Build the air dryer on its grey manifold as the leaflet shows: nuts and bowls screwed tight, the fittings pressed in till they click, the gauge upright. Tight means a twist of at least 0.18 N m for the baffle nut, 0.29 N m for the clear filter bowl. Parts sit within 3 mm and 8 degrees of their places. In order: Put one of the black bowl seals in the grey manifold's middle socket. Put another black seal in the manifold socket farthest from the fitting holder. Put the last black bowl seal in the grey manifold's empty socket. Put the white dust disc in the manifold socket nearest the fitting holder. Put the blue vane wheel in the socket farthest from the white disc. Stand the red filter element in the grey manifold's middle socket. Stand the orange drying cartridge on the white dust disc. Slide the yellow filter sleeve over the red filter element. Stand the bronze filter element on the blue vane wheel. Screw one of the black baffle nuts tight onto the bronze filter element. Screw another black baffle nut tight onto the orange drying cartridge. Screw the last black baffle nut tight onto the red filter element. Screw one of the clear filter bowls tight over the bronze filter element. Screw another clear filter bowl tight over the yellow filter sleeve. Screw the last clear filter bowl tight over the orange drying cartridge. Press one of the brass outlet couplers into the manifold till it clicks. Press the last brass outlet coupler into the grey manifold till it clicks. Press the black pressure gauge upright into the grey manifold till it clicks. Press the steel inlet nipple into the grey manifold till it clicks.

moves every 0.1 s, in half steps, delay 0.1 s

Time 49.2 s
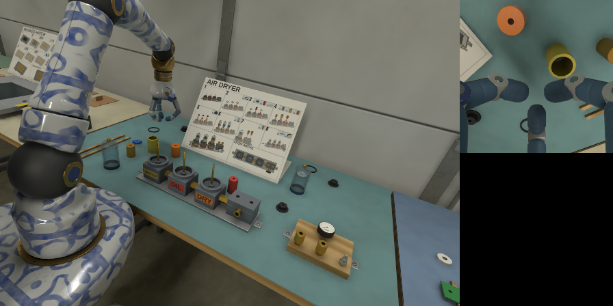C528 R445590475500600499400500498017t500483633i514509633m486509633e430497398

R446524589502464501500
R448524587502464501500
R449526585502464501500
R451526580504466501500
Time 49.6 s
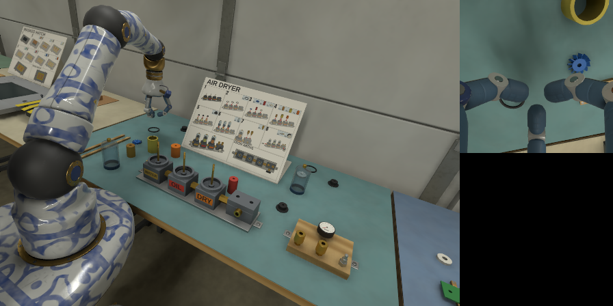C528 R432595494500600498405500470017t500483633i514509633m486509633e427511414

R454532574504468501500
R462536568502472501500
R472538548502482501500
R486536529
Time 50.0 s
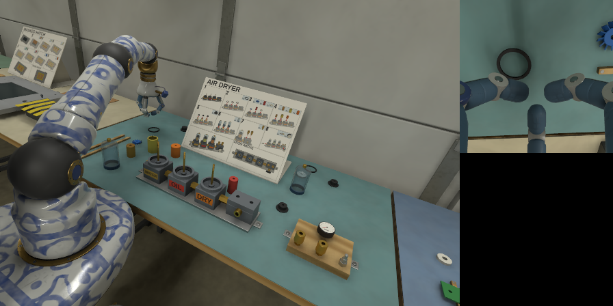C528 R422602509500600499414499449017t500483633i514509633m486509633e423532428

R494520513
R499508504
hold
hold
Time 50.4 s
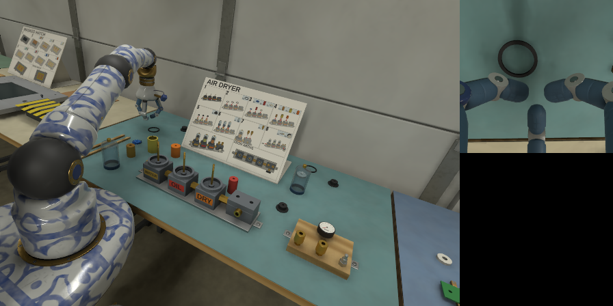C528 R421606512500600500414500448017t500483633i514509633m486509633e422540431

hold
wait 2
R501498502
hold
hold
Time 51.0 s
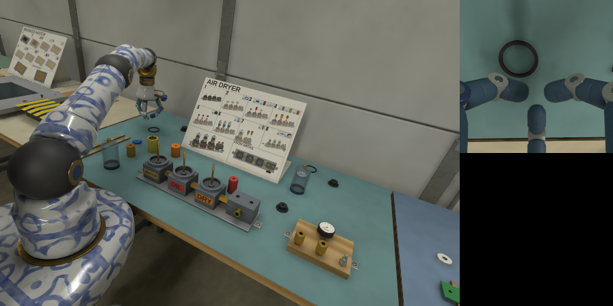C528 R421606512500600500414500448017t500483633i514509633m486509633e422540431

hold
R500520500
R498542501
R498552501
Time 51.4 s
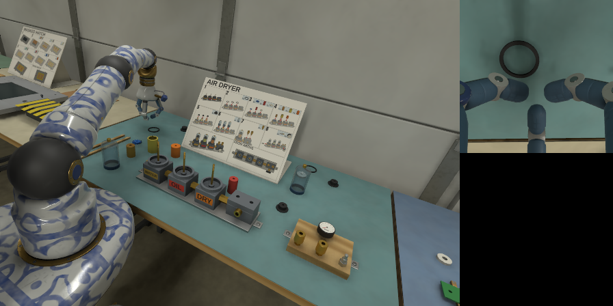C528 R421608512500600500414500448017t500483633i514509633m486509633e422541431

R500552500
R501548498
R500536500
R500520500
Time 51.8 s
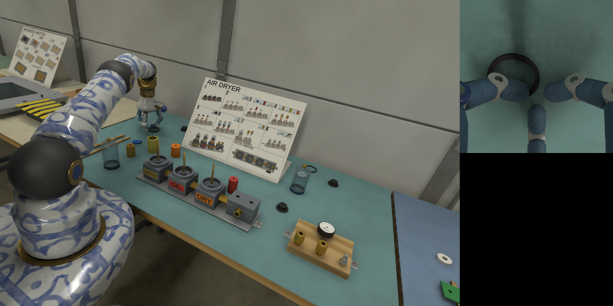C528 R421619512500600500414500448017t500483633i514509633m486509633e422544432

hold
hold
Rt500505500i496497500m504497500
hold
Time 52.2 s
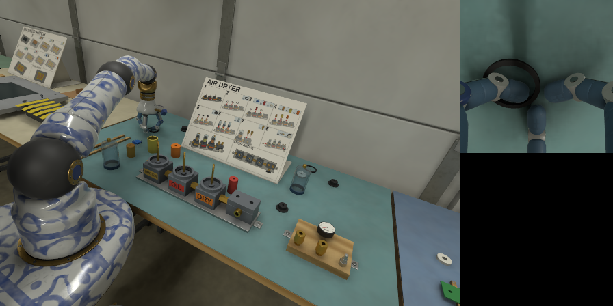C528 R421621512500600500414500448017t500484633i514508633m486509633e422544432

Ri496497500m504497500
Rt500504500i496498500m504497500
Rt500504500i496498500m504498500
Rt500504500i496498500m504498500
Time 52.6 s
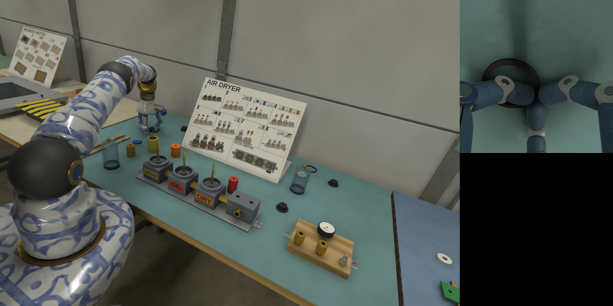C528 R421621512500600500414500448005t500490632i509505632m491505632e422544432

Rt500500499i499499499m501499499
R500504500t500502497i496497496m504497496
Rt500504496i494496494m506496494
Ri495496496m505496496
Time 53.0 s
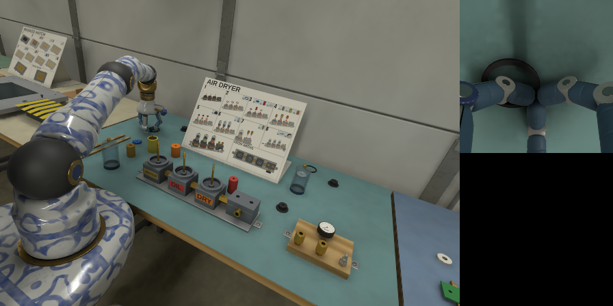C528 R421621512500600500414500448004t500489632i508505632m492505632e422545432

Rt500504498
hold
hold
R501482498
R503460490
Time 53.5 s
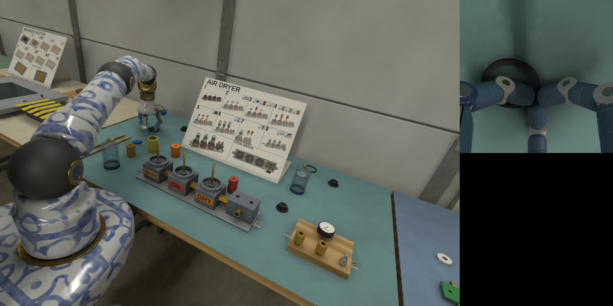C528 R421621512500600500414500448003t500489632i508505632m493505632e422545432

R509446467500502500500
R516442442500506500500
R522442421500508500500
R526446408498508499500t500505497m502495497
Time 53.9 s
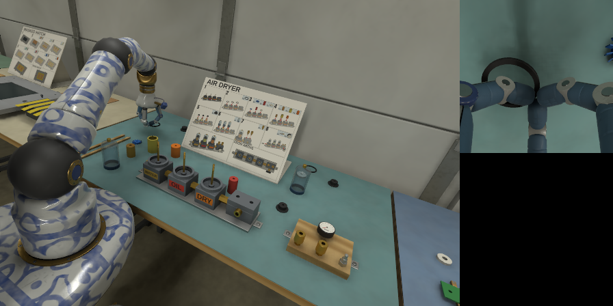C528 R424610503500600501413500451003t500489632i508505632m493505632e424529426

R527452404498510499500e504402426
R527456404498510499500
R526456401498508501500
R528456400498508501500
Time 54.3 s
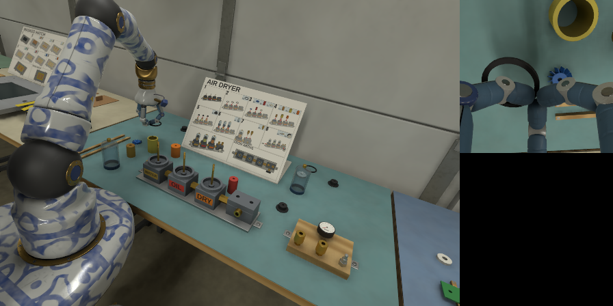C528 R430600482500600501410501457003t500489632i508505632m493505632e426506409

R530458400496508499500i497495497
R528460402496508499500
R528460402498508501500
R528460402498508501500
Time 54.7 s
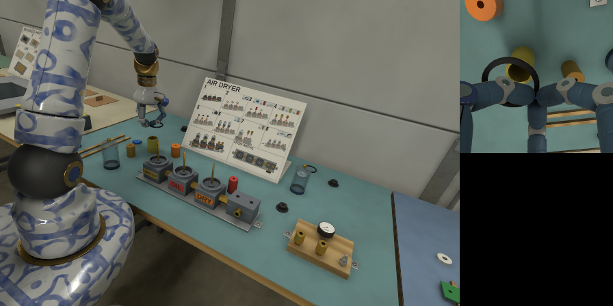C528 R436591460500600501407501463003t500489632i508505632m493505632e427492390

R528462402496510499500
R528464402496510499500
R526472408498508501500
R523484419498506501500
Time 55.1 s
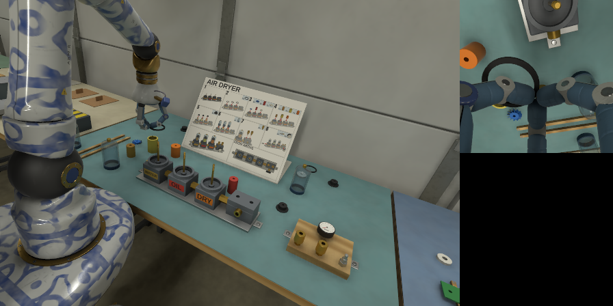C528 R442583438500600501405501469003t500489632i508505632m493505632e425484369

R518504445496504499500i498495497m501495498
R511518470
R506514487
hold
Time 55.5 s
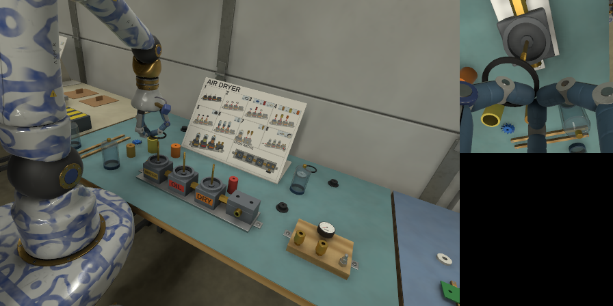C528 R446584428500600500404500472003t500489632i508505632m493505632e424482359

hold
hold
R498508501
R498514501
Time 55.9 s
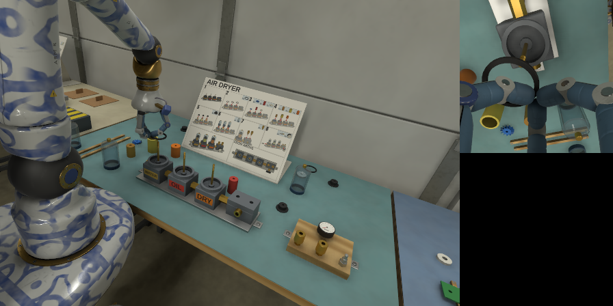C528 R446584427500600500404500472003t500489632i508505632m493505632e424482359

R500518500
R500522500
R500532500
R500540500
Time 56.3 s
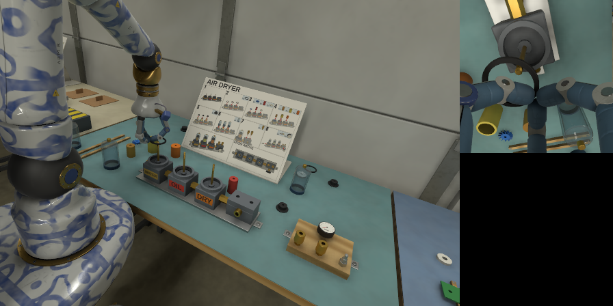C528 R445589427500600500404500472003t500489632i508505632m493505632e424482362

R497542497
R495542496
R493538496
R492532498
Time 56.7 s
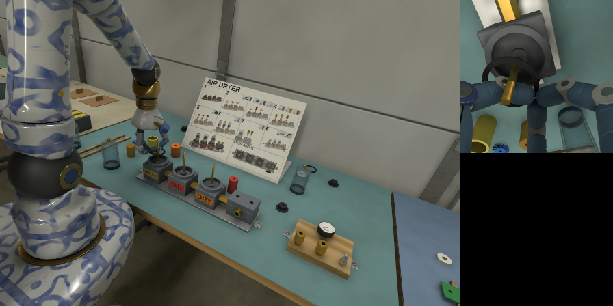C528 R445599427500600499404500471003t500489633i508505632m493505632e426483367

R495520496
hold
hold
Rt500506496i499495498
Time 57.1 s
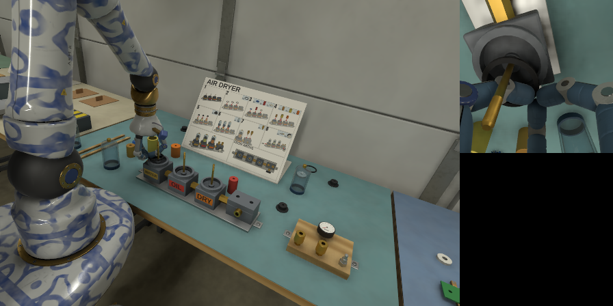C528 R444602426500600500404500472003t500489633i508505632m493505632e426484369

Rt500504497i499496498m500497499
Rt500502499i500499500m500499500
Rt500499500i501500500m499500500
Rt500498500i501501500m499501500
Rt500497500i502501500m498501500
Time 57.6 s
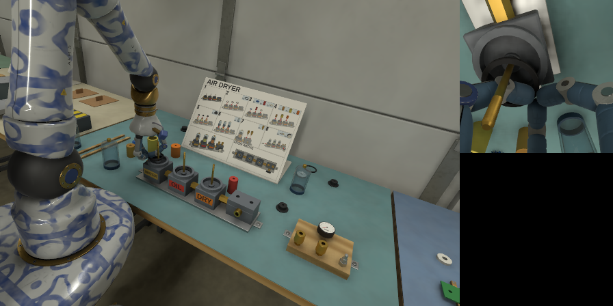C528 R444602426500600500404500472003t500489633i508505632m493505632e426484369

Rt500497500i503502500m497502500
Rt500496500i506503500m494503500
hold
Ri504502501m496502501
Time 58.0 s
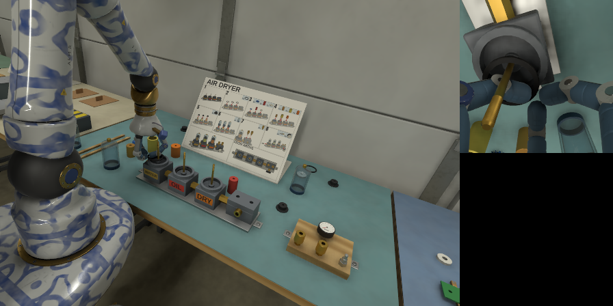C528 R444602426500600500404500472010t500485633i511507632m490507632e426484369

hold
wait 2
R500498500
R500492500
R501486502
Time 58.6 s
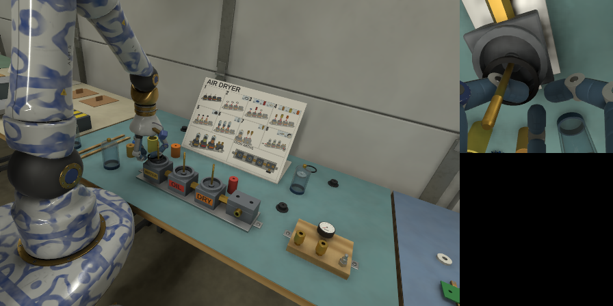C528 R444602426500600500404500472017t500483633i514508633m486509633e426484369

R499486512
R497490524
R498498531
R497504532
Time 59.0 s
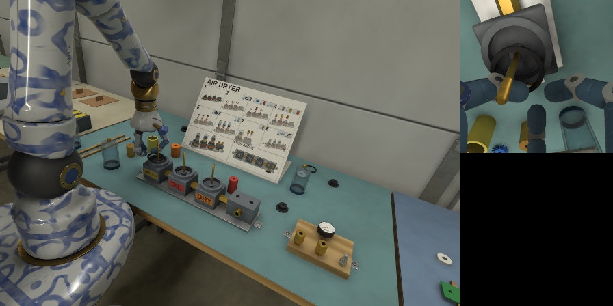C528 R443599429500600499404500472017t500483633i514509633m486509633e426484370

R497512526
R497518518
R503512505
R510504494
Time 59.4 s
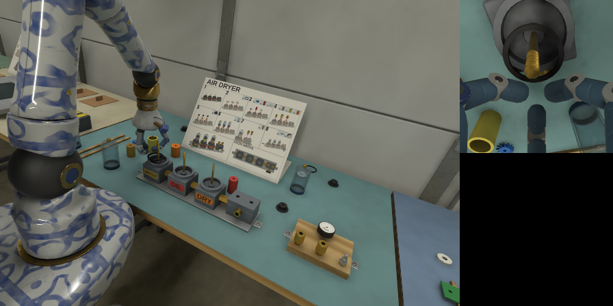C528 R443602435500600499404500472017t500483633i514509633m486509633e427486375

R511500489
R511500489
R511500491
R512500487
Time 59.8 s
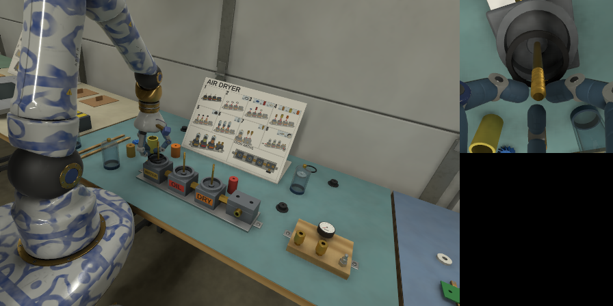C528 R445602433500600500404500471017t500484632i514509632m486509633e428486375

R511500489
R508500492
R505500495
hold
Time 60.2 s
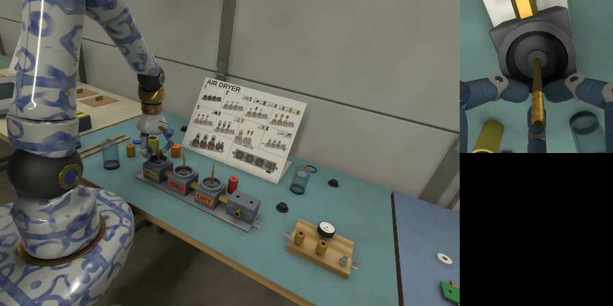C528 R447603431500600500404500472017t500484632i514509633m486509633e428485374

hold
hold
R497482503
R494466507
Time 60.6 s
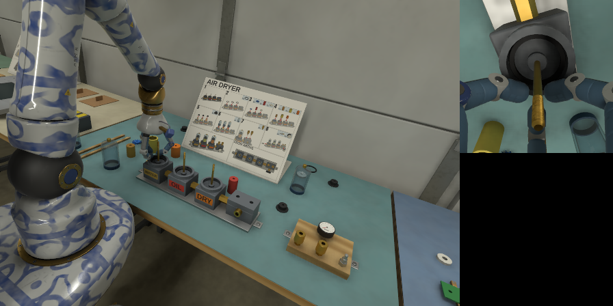C528 R447602431500600499404500472017t500484632i514509633m486509633e428485373

R493456504
R495450503
R498440501
R498432501
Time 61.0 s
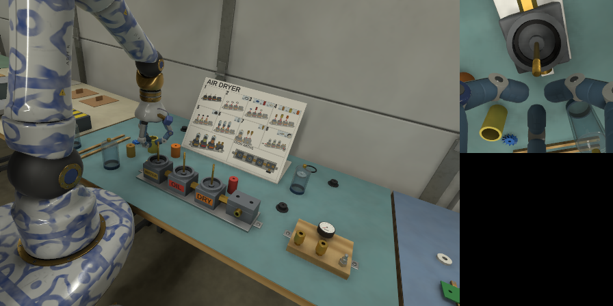C528 R446592432501600500404501472017t500484632i514509633m486509633e426484368

R499440502
R500454500
R500474500
hold
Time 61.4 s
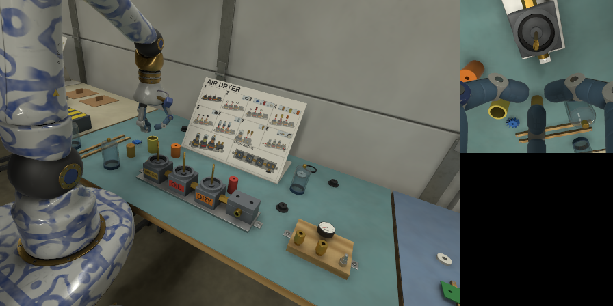C528 R446580432501600500404501472017t500484632i514509633m486509633e424482362

hold
hold
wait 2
B501497500
B501487500
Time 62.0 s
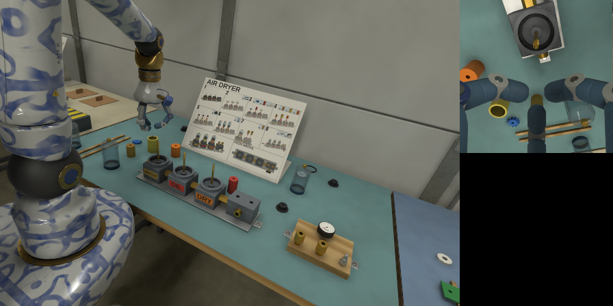C528 R446579432500600500404500472017t500484632i514509633m486509633e424482361

B501474499
B502464499
B503456499
B503452499
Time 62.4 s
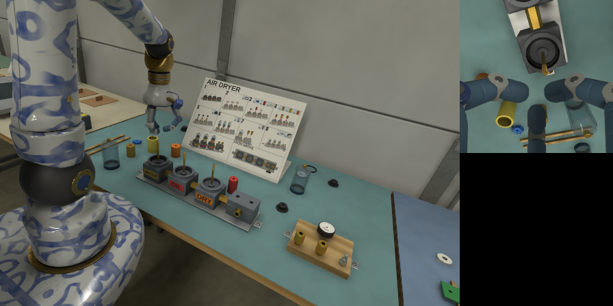C528 R455579427501600500404500472017t500484632i514509633m486509633e434482357

B503452499
B503457499
R499500502 B502465499
B501476499
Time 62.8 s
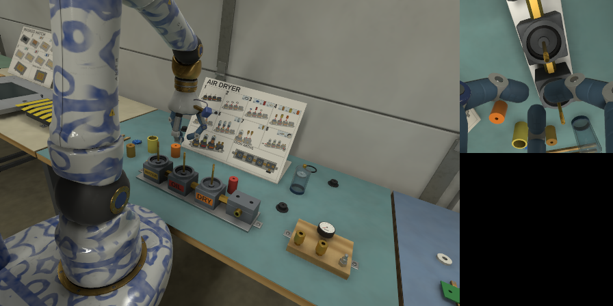C528 R475579419500600500404500472017t500484632i514509633m486509633e452482348

B501489500
R495500503500500500500
R498500501
hold
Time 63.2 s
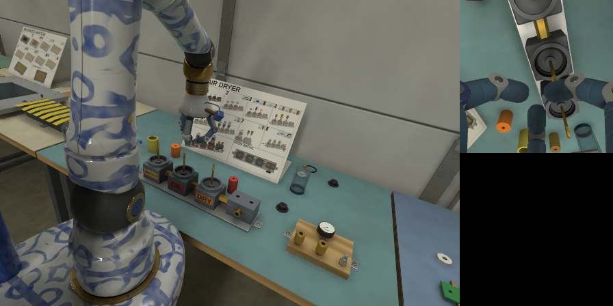C528 R480579416500600500404500472017t500484632i514509633m486509633e458482346

hold
hold
R513486504501502498500t500498500i502501500m498501500
R531472507503506497500t500492500i507504500m493504500
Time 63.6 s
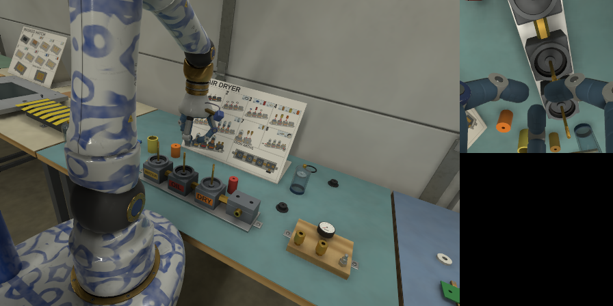C528 R480579416500600500404500472017t500484632i514509633m486509633e458482346

R557474512506514493500t500486502i511506500m488506500
R581482516509520490500t500485503i515508504m485508504
R594490520510522488500t500486508i516509511m484509511
R598496519510522488500t500485512i513508512m487508512
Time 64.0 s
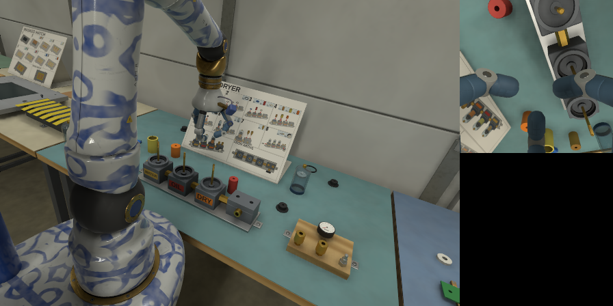C528 R492574419505600504402505482040t500471634i524514633m476514633e460483347

R601498518511522491500t500488510i511507510m489507510
R601500518511520491500
R601502516511518491500
R604502515511518491500
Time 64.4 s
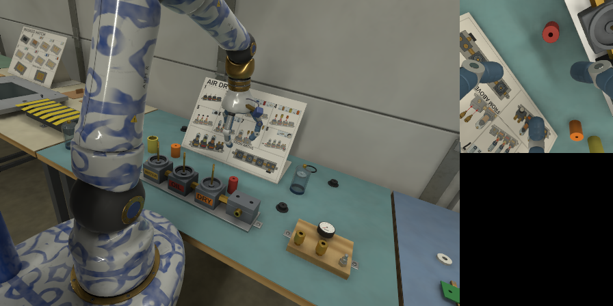C528 R515574424512599510401513499074t500456646i539523646m461523646e465484353

R604504513511518491500t500498500
R603504512511516491500
R600504514511516491500
R603504512512518493500
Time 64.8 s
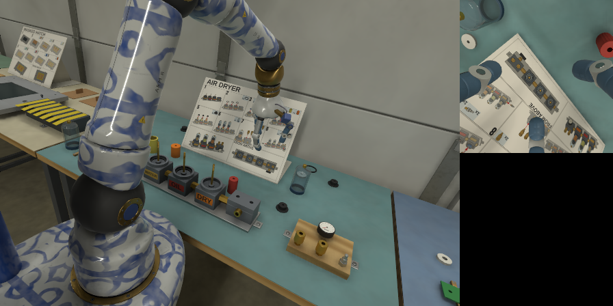C528 R538574427520597515402518513076t500454647i540524647m460524647e473488361

R604506513512518493500
R604508515513516491500
R601510516515518492500
R600512520515518492500
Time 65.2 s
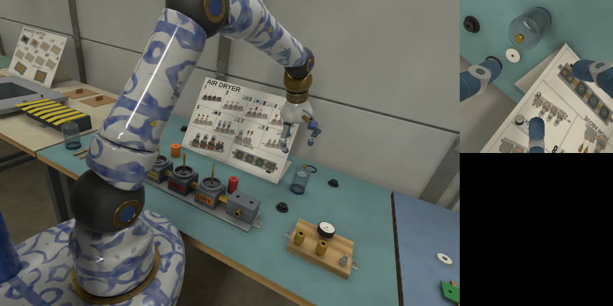C528 R561575430526594520406520527077t500454647i540524647m460524647e484494368

R599516526517520492500
R593522532519522491500
R581530544521524491500
R567538556523526492500
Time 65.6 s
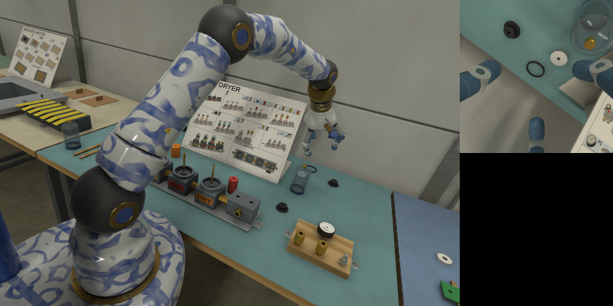C528 R582579436534590526412520544077t500454647i540524647m460524647e496504374

R546546565526526491500
R526550570526524491500
R512554570523522492500
R504554566518516495500
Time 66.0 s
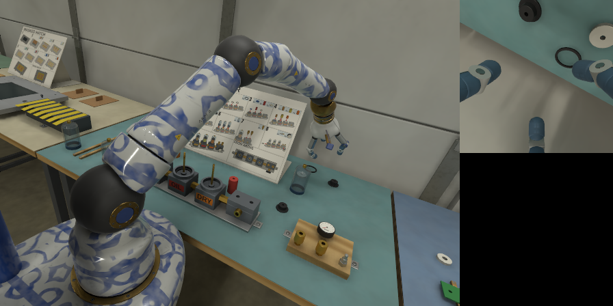C528 R594588450544583534424515563077t500454647i540524647m460524647e502515383

R504548553513510497500
R505536535507504498500
R503520518
R500506506
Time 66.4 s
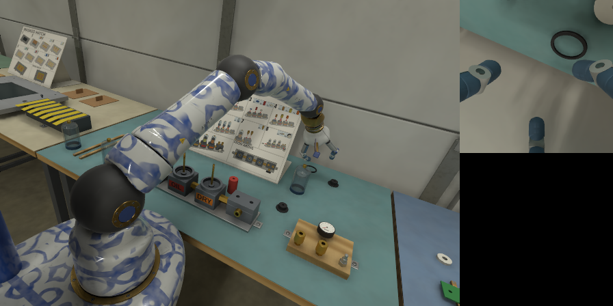C528 R595598461549579537430510570077t500454647i540524647m460524647e503524390

hold
hold
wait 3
R501500498
hold
